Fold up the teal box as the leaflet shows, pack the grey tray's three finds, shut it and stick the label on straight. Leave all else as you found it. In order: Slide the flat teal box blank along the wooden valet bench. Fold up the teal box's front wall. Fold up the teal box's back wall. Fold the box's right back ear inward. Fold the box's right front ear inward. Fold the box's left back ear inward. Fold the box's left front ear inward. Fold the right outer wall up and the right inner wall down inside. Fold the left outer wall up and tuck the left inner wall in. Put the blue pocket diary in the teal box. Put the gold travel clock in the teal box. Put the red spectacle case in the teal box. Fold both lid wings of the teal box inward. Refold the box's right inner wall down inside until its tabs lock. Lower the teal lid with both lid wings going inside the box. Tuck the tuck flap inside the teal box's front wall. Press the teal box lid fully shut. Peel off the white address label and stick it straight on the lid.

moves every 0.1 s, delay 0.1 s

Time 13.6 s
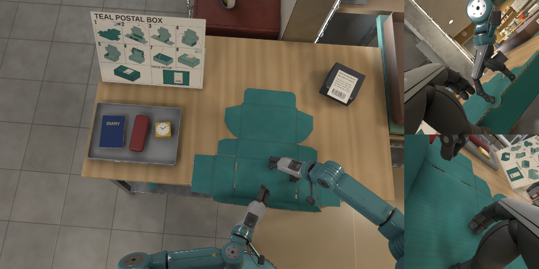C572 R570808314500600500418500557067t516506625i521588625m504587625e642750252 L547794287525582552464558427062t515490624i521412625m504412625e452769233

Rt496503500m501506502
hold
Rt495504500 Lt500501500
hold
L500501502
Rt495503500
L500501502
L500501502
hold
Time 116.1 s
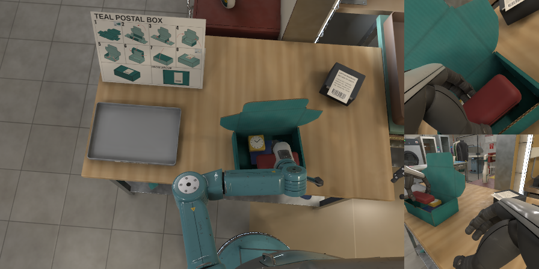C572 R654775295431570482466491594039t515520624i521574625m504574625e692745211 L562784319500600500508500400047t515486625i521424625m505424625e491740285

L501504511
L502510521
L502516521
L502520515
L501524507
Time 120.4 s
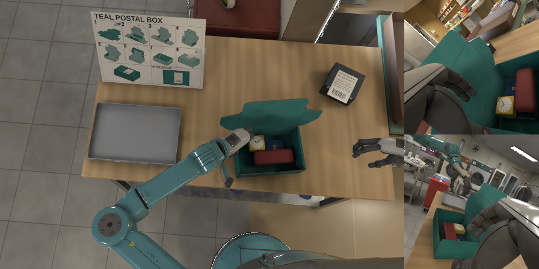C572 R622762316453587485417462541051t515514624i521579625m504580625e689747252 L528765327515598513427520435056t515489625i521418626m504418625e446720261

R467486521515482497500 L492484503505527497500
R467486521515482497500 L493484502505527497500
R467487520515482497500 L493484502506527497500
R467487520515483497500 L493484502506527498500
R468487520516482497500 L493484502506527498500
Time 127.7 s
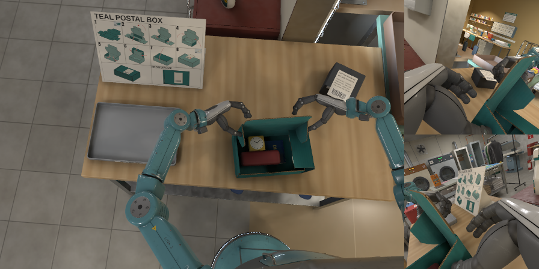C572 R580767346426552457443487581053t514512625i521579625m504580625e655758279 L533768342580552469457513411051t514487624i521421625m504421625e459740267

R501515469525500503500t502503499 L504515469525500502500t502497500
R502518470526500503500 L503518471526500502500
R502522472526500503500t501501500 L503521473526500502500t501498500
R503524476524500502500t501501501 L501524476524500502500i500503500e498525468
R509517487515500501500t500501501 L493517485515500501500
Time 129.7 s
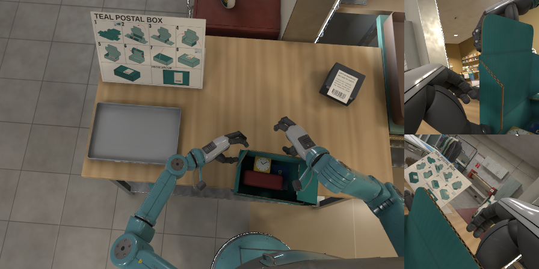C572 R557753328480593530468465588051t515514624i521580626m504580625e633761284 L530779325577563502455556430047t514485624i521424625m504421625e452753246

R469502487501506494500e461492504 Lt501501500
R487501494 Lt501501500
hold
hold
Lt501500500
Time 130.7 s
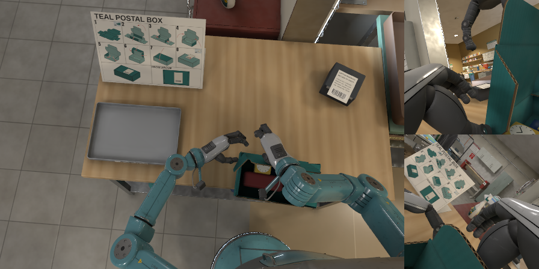C572 R544753323490594533473466590051t515514624i521580626m504580625e617756287 L529779326577563502455556431049t515485624i521422625m504421625e452753246

R501500507 L474496503
R502500511 L474495502
R502499513 L476495499
R502499513 L476493495
R502499512 L477492492
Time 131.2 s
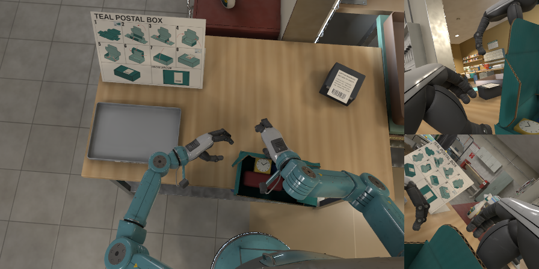C572 R545753328491594533473466590051t515514624i521580626m504580625e618755288 L516777326577563502456556430049t516486624i521422625m504421625e449751243

R502499512t500500499 L481493492
R502500512 L490496495
R502499513 L497499499
R503497515t500499500
R504491515
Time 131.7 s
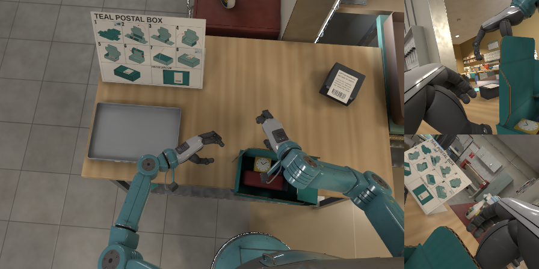C572 R546752336491594533473466590051t515514624i521580626m504580625e619754289 L510774324577563502455556430049t516486624i521422625m504421625e446748240

R505484512
R505477510
R505475508e501482511
R506473507e506475515
R508472506e512470517
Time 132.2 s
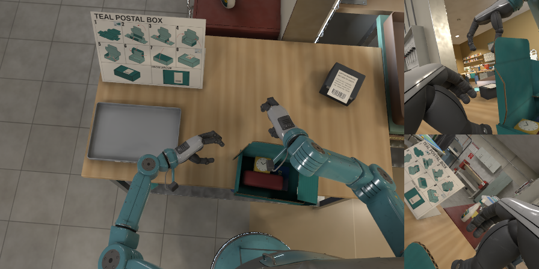C572 R548743341490594533473466590051t515513624i521580626m504580625e619748293 L510774324577563502455556430049t516486624i521422625m504421625e446748240

R516475499e522470515
R531482486e536478510
R536489480e536491503
R523496487
R507499496
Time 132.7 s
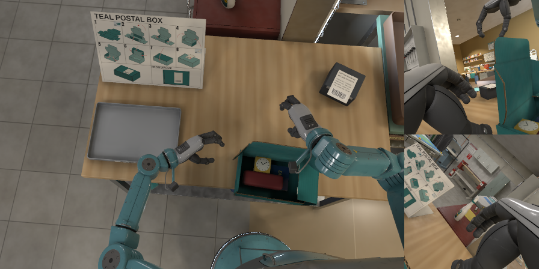C572 R561733336490594533473465590051t515513624i521580626m504580625e634736298 L510774324577563502455556430049t516486624i521422625m504421625e446748240

hold
hold
R524502496501494503500t500504501i500495500m500496500 L504501484506506507500t500504500i500495500m500495500
R547503492503488506500t500510501m500495500 L507503468512512514500t500510500i500489500m500490500
R559504490505486507500t500505500i500495500 L509503460514514517500t500512500i500487500m500488500
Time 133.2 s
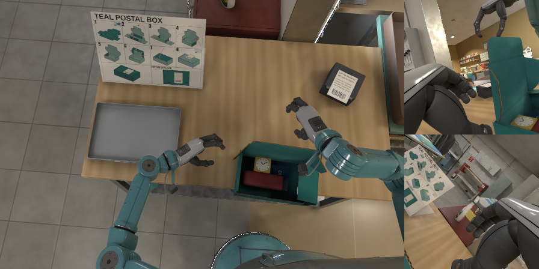C572 R567733335486593533469464588048t515515624i521578626m504578625e638738297 L510775320573568501448557436053t516487624i521419625m504419625e445747239

R558504490505486507500t500504500i500494500m500495500 L510503460514514517500
R556505490504486506500t500504500m500495500 L511506462514515517500
R555506490504485507500t500499500i500499500m500501500e577494437 L516507465514515517500
R553511491505482508500t500507499i499495499m500498500 L524509467513515517500
R546516491506480509500t500502500i500499500m500498500 L529511471513514517500
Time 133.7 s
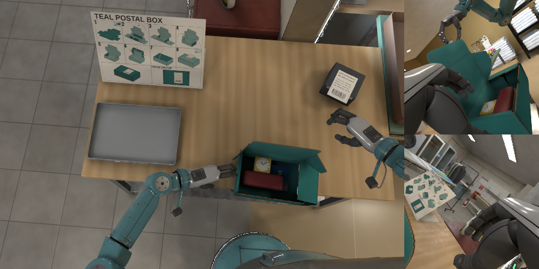C572 R596736329465587535452452574036t515521625i521571626m504573625e678744273 L516779300549587506418548468074t516498624i521408625m504409625e439739231

R532518494506482509500t500506499i500496499m500497500 L530511477512513514500
R519519498505485509500t501511498i500493499m500496499 L529511483510511512500
R513520501505486508500t500499500i500501500m500499500e505500483 L529512486508510511500
R509525502505484508500e489536490 L534514485510511512500
R505532501506481509500m500501501 L541516481512512514500
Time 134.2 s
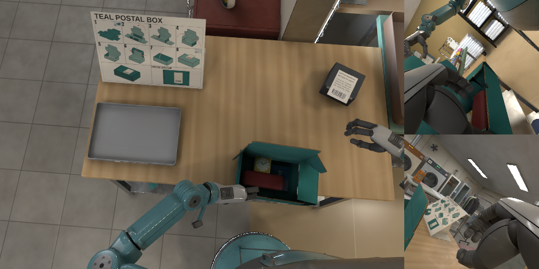C572 R609746327444577529441438552024t516529623i521567625m504569625e696733248 L531785289529594515405530495074t516498624i521408625m504409625e441741235

R500537501507478511500 L545517479513513516500
R496539502508477511500 L546518479514514517500
R493540502509477511500 L541525484513513515500
R492540503508477511500 L535533491511511512500
R492541503508477510500 L523533502507507508500
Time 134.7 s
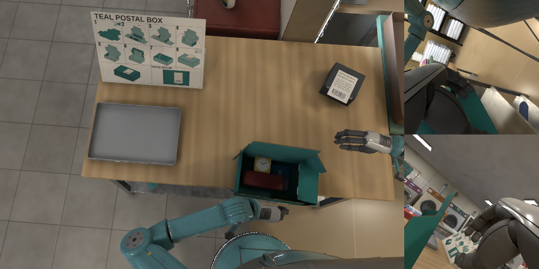C572 R607767328420559509443419515031t515524624i521570625m504570626e673764254 L555798280508594534403499524074t516498624i521408625m504409625e461760250

R492541503508477510500 L511526513
R494530502505483507500 L503516517
L501506515
L504500515501498500500
R502500499500500499500 L507499519501495500500
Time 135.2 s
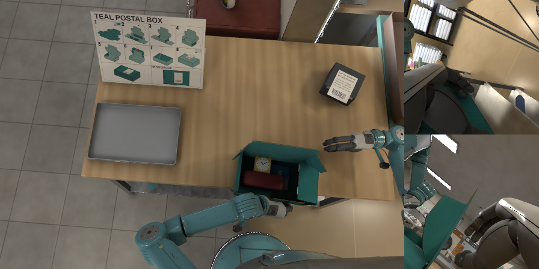C572 R604778328413549493451413496031t515524624i521570625m504570626e660766267 L558806286506593536404496526074t516498624i521408625m504409625e466763253

L507500522500493500500t498501500
R500501501 L507500523500493500500
L506500522500493500500m500500501
L506500521500493500500t498500500
L505500520501494500500
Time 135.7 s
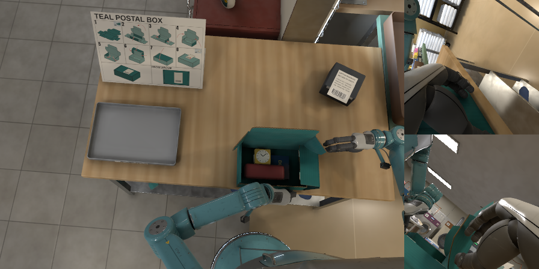C572 R604778328414550493450413496031t515524624i521570625m504570626e660766267 L562806298501593537401495513076t516499624i521408625m504408625e473764258

L504500520501494500500
L504500520500495500500t498500500
L504499519500495500500
L503492508500496500500
L502481494
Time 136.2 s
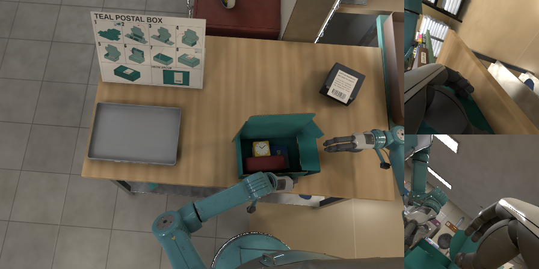C572 R604779328414550493450413496031t515524624i521570625m504570626e661766267 L564804307497593537400495504075t515498624i521408625m504408626e477764261

L501465490
L499453497499499499500t501500500
L492458516495497498500
L484473535490493497500
L477489548486491497500
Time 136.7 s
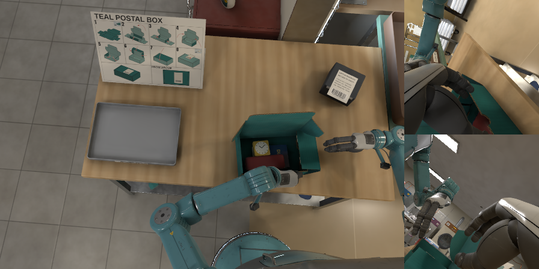C572 R604778328414550493450413496031t515524624i521570625m504570626e661766267 L562787309498594533400497501075t515498624i521408625m504408626e477759266

L475498552485490496500
L481501538489492497500
L491501517
hold
L500500499501500500500
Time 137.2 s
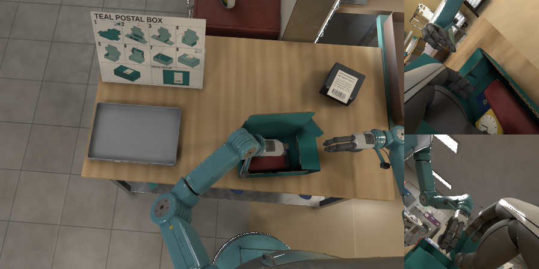C572 R604778328414550493450413496031t515524624i521570625m504570626e661766267 L553786326499599515401501489075t515498624i521408625m504408626e478753273

Lt500499500i500503501m500501500
R500504500 L501506496t500494500i500508501m500506500
R501510499 L501514490500501500500t500489500i500513500m500512499
R501513498500501499500 L501519485t500489500m500512500
R501514497 L501520484500501500500t500489500i500510500m500512500
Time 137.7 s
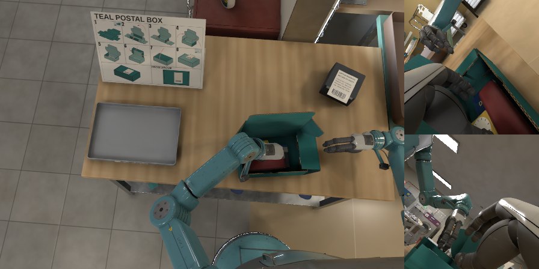C572 R604781328414550493450413496031t515524624i521570625m504570626e660766267 L554789323499599515401501490059t515491625i521418626m504416625e477754271

R501514497 L501517487500501500500t500490500i500512500m500512500
R501514498500500499500 L501514492t500490500i500512500m500512500
R501514498 L500510497500501500500t500490500i500506500m500506500
R501514498500501499500e500499501 L500507499t500500499m500501500
R501514498500501499500 L500505500t501492498i500507498m500504498
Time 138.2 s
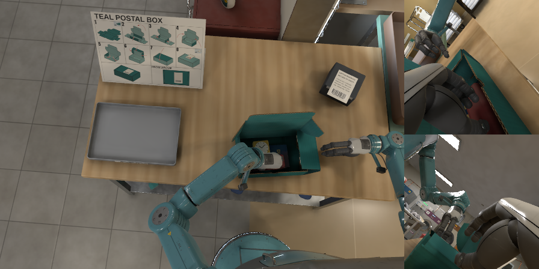C572 R605788326414551494449414497031t515524624i521570625m504570626e659767267 L554797318499599516400501491030t515477625i521432625m504432626e476758267

R502514498 L500505500t500498500i500502500m500502500
R501514498500500499500 L500505500t500495499i500503499m500502499
R501514498500500499500 L500506500t501488497i500507498m500504499
R501510499 L498507502t501489498
L497506504
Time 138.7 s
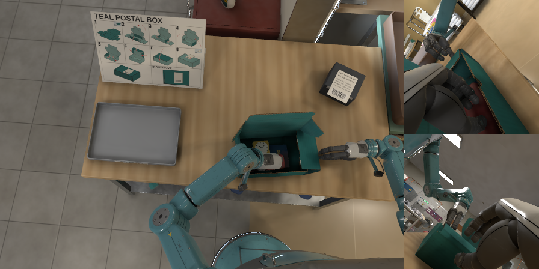C572 R605796325415552495448415497031t515524624i521570625m504570626e657767267 L555798318500599516400502491017t516468622i521438624m504435624e476759266

R500501501 L495505505t500498500i500502500m500501500
L495505506t499502501i500498502m500499501
L495505505t499505502i500495502m500498501
Lt499507502i500494502m500498501
Lt499506502i500493502
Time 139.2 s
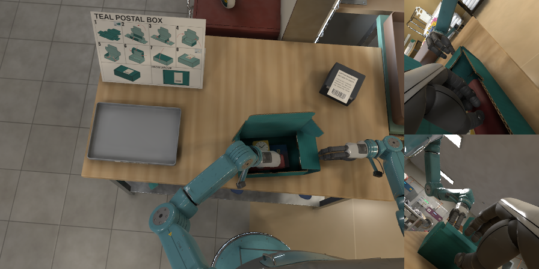C572 R606796325415553495447415497031t515524624i521570625m504570626e657767268 L553798320500599516400502491010t516464622i521442623m504436625e476758267

Lt499506502m500498501
Lt499506502
Li500495502m500499500
Lt499507502i500494502
R499501502
hold
Lm500499500
L499506500
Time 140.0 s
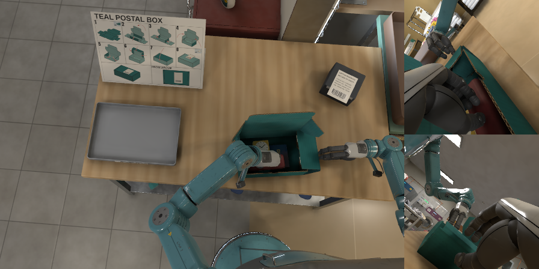C572 R605796326415553495447415497031t515524624i521570625m504570626e657767268 L553798320500599516400501491015t516467623i520439624m504434625e476758267

hold
R498500500
R492501500 Lt500506501
R485502500500501499500
R481501500
R480498500501500496500
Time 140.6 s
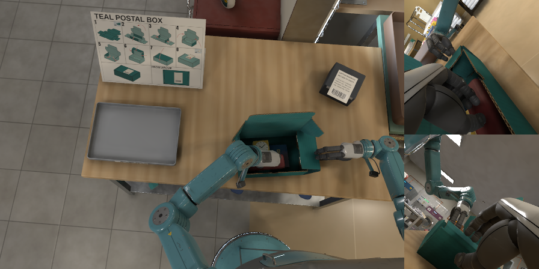C572 R601797325416553495447415497031t515524624i521570625m504570626e656768267 L553798320500599516400501491017t515468623i520439624m504433625e476758267

R479494499501500490500
R479492499501500485500
R479494499501500482500
R481496499501500481500e514492502
R485492499501500480500
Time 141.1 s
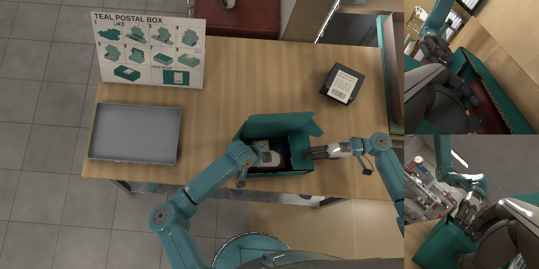C572 R591795325430572496428430496032t515523624i521570625m504570626e658768264 L553798320500599516400501491018t515469623i520439624m504433625e476758267

R490489498501500480500
R492492499501500480500
R495496499501500483500t500505500
R497498500501500490500t501506500
Rt501507499
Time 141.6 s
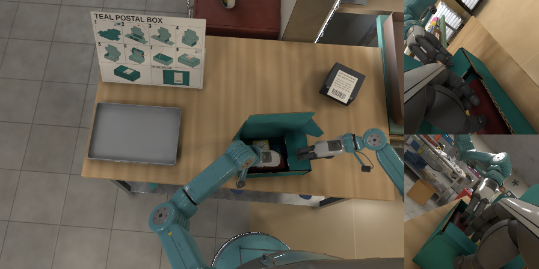C572 R588792324458591498409458495035t515519625i521570625m504570626e665762268 L553798321500599516400501491019t515470623i520438624m504433625e476758267

Rt501508499
hold
R499501501500500498500t501508499
R496504501500500491500t501509499
R494507501501500484500
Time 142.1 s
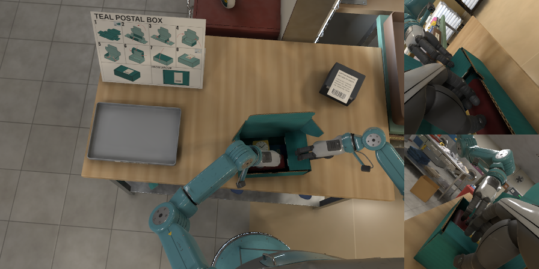C572 R588793324462593498408462495033t515522625i521570625m504570626e665761269 L553798321500599516400501491019t515470623i520438624m504433625e476758267

R493510502501500481500t500508498
R493514501501500480500
R494518501501500481500
R496521500500499485500t500504499
R497523500500500491500
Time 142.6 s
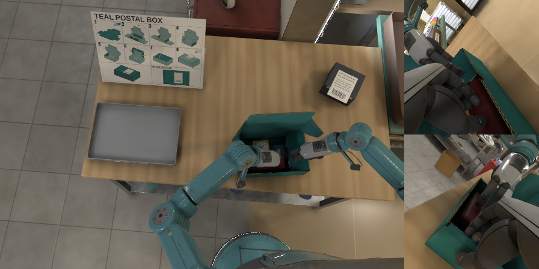C572 R586800325497600500400497494029t515526624i521570625m504570626e660757278 L553798321500599516400501491019t515470623i520438624m504433625e476758267

R499521500500500496500
R500514500t500502500m500500499
hold
Rt500501500
Rt500501500
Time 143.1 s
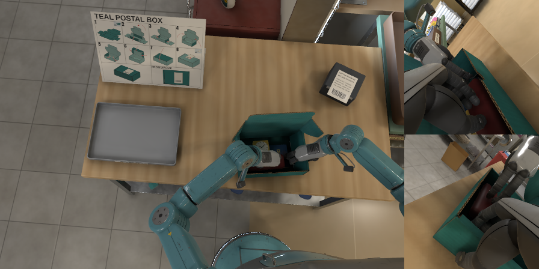C572 R586806324500600500400500494029t515526624i521570625m504570625e658758277 L553798321500599516400501491019t515470623i520438624m504433625e476758267

Rt501507499i500496500m500499500
R501501501t502518495i499488497m500495499
R502501501t503528490i499481494m500491497
R502500501t503528489i499482494m500491497
R500499500t503526490i500487496m500492498
R498497500t502522491m500495499
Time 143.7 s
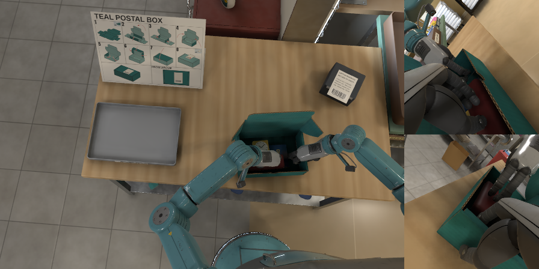C572 R588806325501600500400501495006t516538621i520557622m504561622e659758277 L553798321500599516400501491020t515471624i520438624m504433625e476758267

R498497500t502522491i500490497m500496500
R498497500t502523490i499488496m500496499
R499496500i499486495m500494499
R499496501t503524489
R499495501i500485494m501493498
R500495501t503525489i500484494m501493497
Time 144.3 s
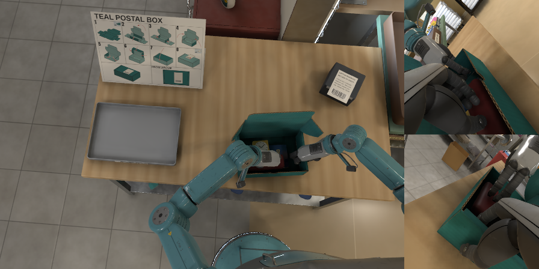C572 R588806325500600500400500494004t515539622i520558624m504558623e659758277 L553798321500599516400501491020t515471624i520438624m504433625e476758267

R501495501m501492497
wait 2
Rt502526488i498483493m500491496
hold
R500499500t501517493i498489496m500494497
R500503500t500504498i499497499m500498499
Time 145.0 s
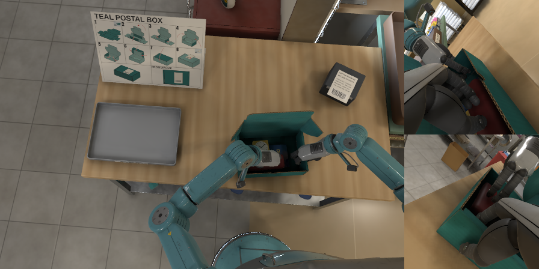C572 R588805325500600500400500494004t516540623i523558625m505558624e660758277 L553798321500599516400501491020t515471624i520438624m504433625e476758267

R499506500t500499500i500501500m500501500
R499506501t500499500i501502500m500502500
R500507500t500499500i501503500m500503500
R500506500t500498499i500503500m500503500
Rt500491500i500507500m500508501
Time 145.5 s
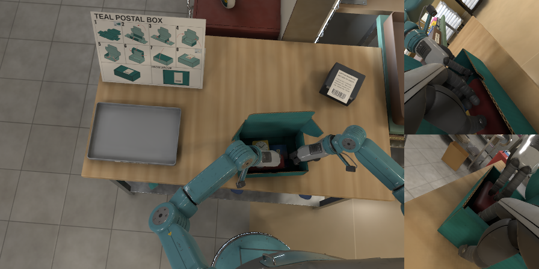C572 R588807325500600500400500494010t516536623i523561625m505561624e659758276 L553798321500599516400501491020t515471624i520438624m504433625e476758267

R500502500t499486500i499511500m500512501
R500498500t499488501i499512500m500512501
R500484501t499494501i498509500m500505500
R501470501i498505500
R502464501i499501500m500498500
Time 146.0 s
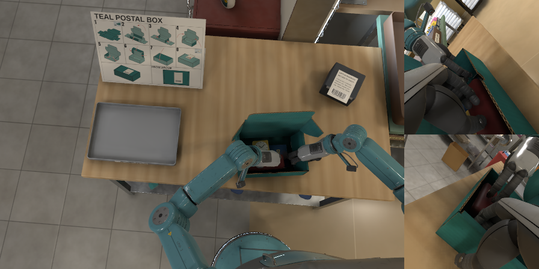C572 R588803325500600500400500494037t515523624i521575625m505574625e659758277 L553798321500599516400501491020t515471624i520438624m504433625e476758267

R504467501i500496500m499497500
R511473502i501494500
R516484502m500497500
R512499501m500499500
R505511500m500499500
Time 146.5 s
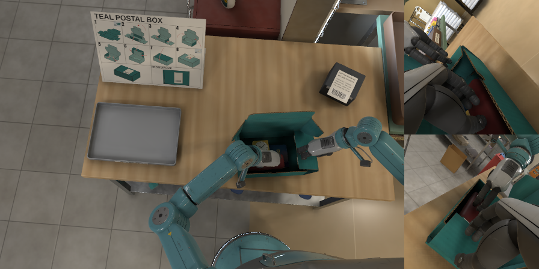C572 R593789325500600500400500494032t515523624i521570625m504571625e664752279 L553798321500599516400501491020t515471624i520438624m504433625e476758267

R501515501m500499500
R501515501i500500501
R502516501i500502501
R503516501i500503502m500502501
R503517501i499504502
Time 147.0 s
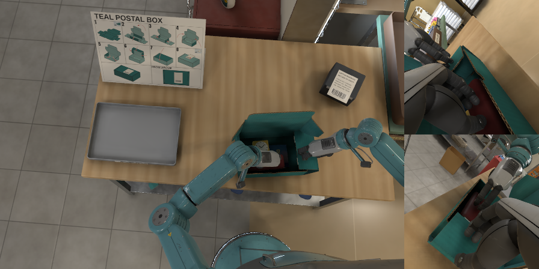C572 R593791325497600500400497494029t515523624i522567624m504568624e664753278 L553798320500599516400501491020t515470624i520437624m504433625e476758267

Rm500503502
Ri499505503m500504502
Ri499506503
Ri499507503m500505502
Ri499508502m500505502
R503516501i499509502
R503511501m500505502
R503505500i500509502
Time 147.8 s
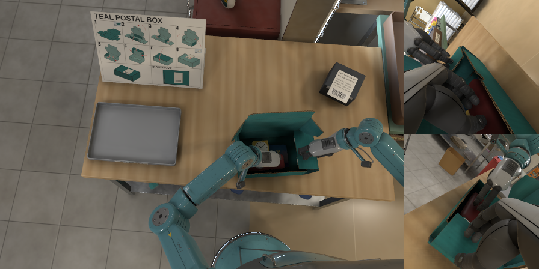C572 R593791325497600500400497494030t515524624i521568625m504570625e665753278 L553798320500599516400501491020t515470624i520437624m504433625e476758267

R502500500i500509502
R502496501500500501500
R505497502499500510500
R509499503499500518500i500498499m500497499
R512502504499500522500i500494498m500497498
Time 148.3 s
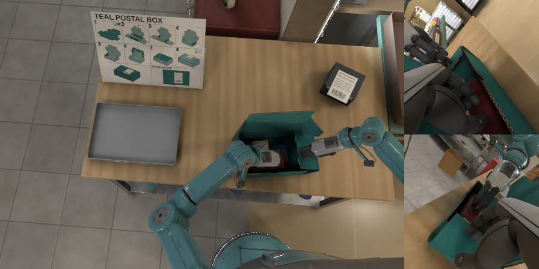C572 R595790325489599499401489494037t515524624i521577627m504574627e667754274 L553798321500599516400501491020t515470624i520437624m504433625e476758267

R513502504499500523500i500494498
R512503504498500523500
R512503504498500523500m500499500
R511504504499500523500
R511505503499500523500
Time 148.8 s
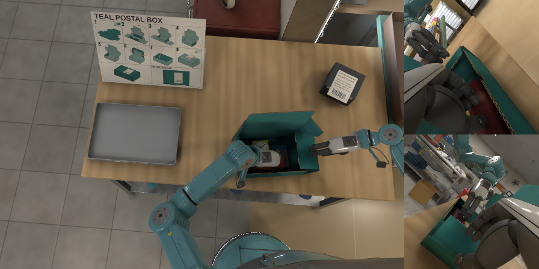C572 R599790327453588497412453495032t515523624i521570625m504571625e668759268 L553798321500599516400501491020t515471624i520438624m504433625e476758267

R511507503498500522500
R511511503498500522500
R510517503499500522500
R508519502499500520500
R504512501499500512500
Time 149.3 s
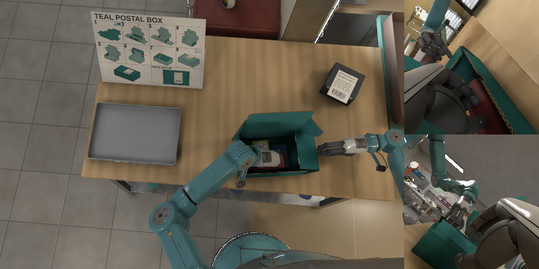C572 R604793328421561496439421496032t515523624i521570625m504570625e660766268 L553798321500599516400501491020t515471624i520438624m504433625e476758267

hold
hold
hold
R493502500
R486502499
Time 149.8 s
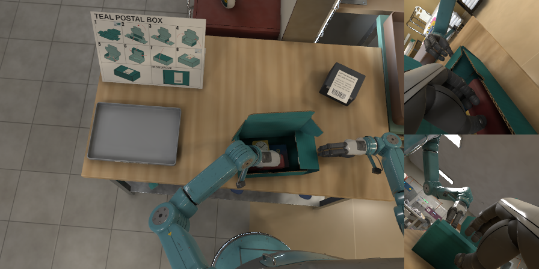C572 R605796328415553495448415497032t515523624i521570625m504570625e655766271 L553798321500599516400501491020t515471624i520438624m504433625e476758267

R482502499500500499500
R481500500500500497500e500503495
R479496500500500492500e507501493
R478493499501500486500
R479494499501500482500
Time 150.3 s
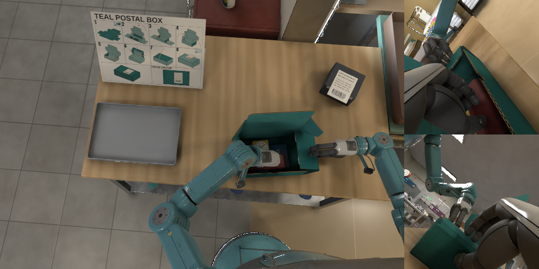C572 R595795327420560495440420496032t515523624i521570625m504570625e657767267 L553798321500599516400501491020t515471624i520438624m504433625e476758267

R480497499501501480500
R484494499501501480500
R489490498501500480500
R492491498501500480500t501502500
R494494499502500481500t501505500
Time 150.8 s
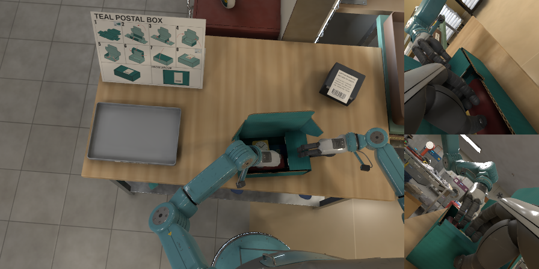C572 R588793327444583497417444496035t514520625i521570625m504570625e662764268 L553798321500599516400501491020t515471624i520438624m504433625e476758267

R497498500501500489500t501506499
R499499501500500496500t501507499
Rt501508499
Rt501508499
R499500500500500499500t501509499
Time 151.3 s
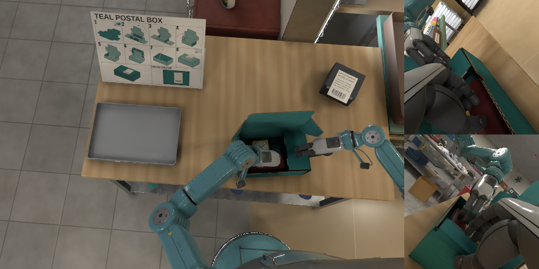C572 R587792326460592498409460495035t515520625i521570625m504570625e664760271 L553798321500599516400501491020t515471624i520438624m504433625e476758267

R497503501500500493500
R494507502501499485500t501509498
R493510502501499481500
R493513501501500480500
R494517501501500482500
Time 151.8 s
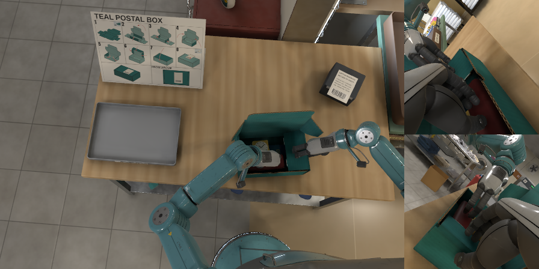C572 R586795327480598499402480494030t516525624i521570625m504570625e661756277 L553798321500599516400501491020t515471624i520438624m504433625e476758267

R495521501501500484500
R497523500500500489500t500504500
R498522500
R499515500t500502500
hold
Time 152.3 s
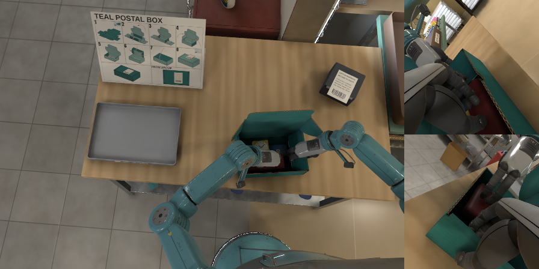C572 R585804327500600500400500494029t516526624i521570625m504570625e657757279 L553798321500599516400501491020t515471624i520438624m504433625e476758267

Rt499502500
Rt499501500
hold
Rt500501500
Ri500497500
R501501501t500500499i500496500
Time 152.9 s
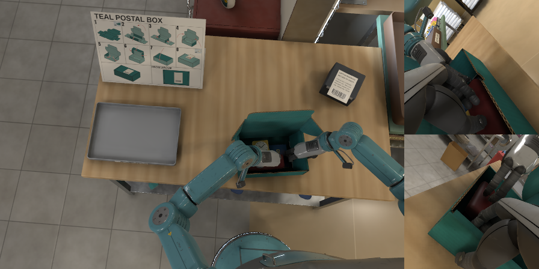C572 R585805327500600500400500494030t515525624i521570625m504570625e657757279 L553798321500599516400501491020t515471624i520438624m504433625e476758267

R502501501t500500499i500498500
R503501501t501509498i500496499m500497499
R503500501t502521495i500488497m500493498
R503500501t503530489i499481493m500489496
R502499501t503527490
